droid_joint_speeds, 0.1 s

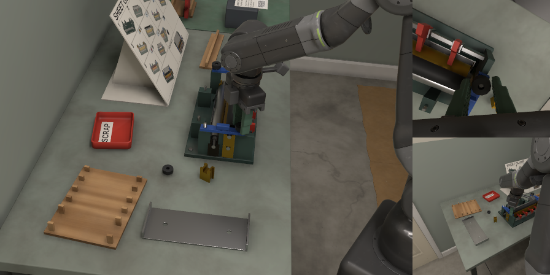R joints -9 29 92 0 59 129, 512 11 113, 0 0 -100, -87 49 0, 30. Torso joints 438. Base. Camera 2 912 901, 44 -64 -63, -80 -59 5

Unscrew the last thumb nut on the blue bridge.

[0.01, 0.01, -0.02, 0.01, 0.04, 2.06, 0.73, 0.000, 0.000, 0.000, 0.00]
